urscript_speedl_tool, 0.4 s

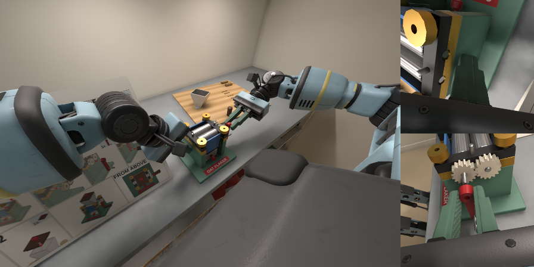R 102 288 344, -72 40 -56, -61 1 79, 17. L -38 309 255, 46 82 34, -65 57 -50, 0. Base. Head -42 44. Camera 385, 0 69 72, 100 0 0

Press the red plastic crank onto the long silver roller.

speedl(in_tool([0.020, -0.003, 0.043, 0.01, 0.01, 0.02]), a=5) # right
rq_move(255) # right
speedl(in_tool([0.000, 0.000, 0.000, 0.00, 0.00, 0.00]), a=5) # left
rq_move(255) # left
set_base([0.000, 0.000, 0.000])
set_head([0.00, 0.00])
